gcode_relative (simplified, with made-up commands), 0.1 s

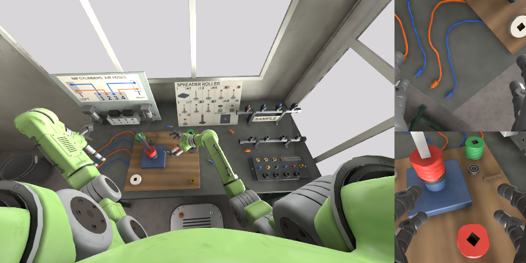R 472 122 126, 23 80 -56, 96 -28 0, 88, tips 19 -52 147, 18 52 147, -18 52 147, -18 -52 146. L 407 471 221, 4 -5 -100, -75 -66 0, 126, tips 18 74 147, 18 -74 147, -18 -74 147, -18 74 147. Base. Camera 102 -3 839, 53 -4 -85, -7 -100 0

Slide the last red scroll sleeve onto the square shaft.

T1 G91 G1 X4.7 Y-7.5 Z-6.8 A0.2 B0.0 C0.4 S87.9
